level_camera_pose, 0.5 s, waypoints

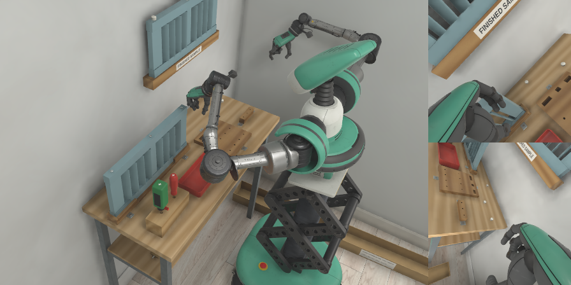R 388 1063 1802, 0 100 1, -96 0 -26, 41, tips 16 9 116, 15 85 118, 6 43 74, -9 40 66, -21 39 59. L 2 1026 1312, 1 100 -2, 73 -2 -68, 28, tips 15 -26 125, 24 -68 125, 6 -69 125, -10 -40 66, -21 -39 60. Base. Camera 1291, 4 68 74, 100 -6 0
R597766700500600501404500474041t500500500i500500500m500500500r500500500l500500500 L500757578501600498573498432028t500500500i500500500m500500500r500500500l500500500 B500500500

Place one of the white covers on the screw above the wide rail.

R597766700500600501404500474040 L494777610501600499597499478028m500501500
